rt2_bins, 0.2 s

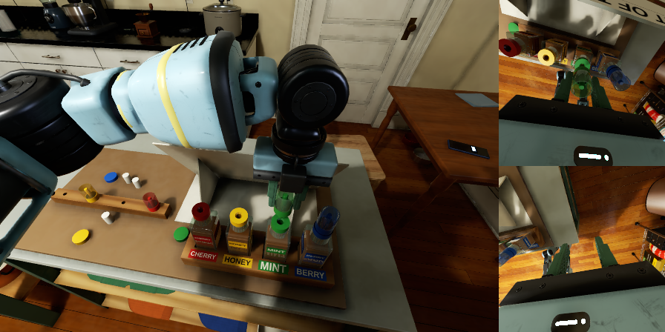R 360 -442 321, 0 0 -100, -17 -98 0, 49. L 386 -68 265, 0 1 -100, -16 -99 0, 33. Base. Head -1 45. Camera 165 -1 574, 71 -1 -71, -2 -100 0

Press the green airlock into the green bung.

0 128 128 128 128 128 128 142 128 127 124 128 130 128 211 128 128 128 128 128
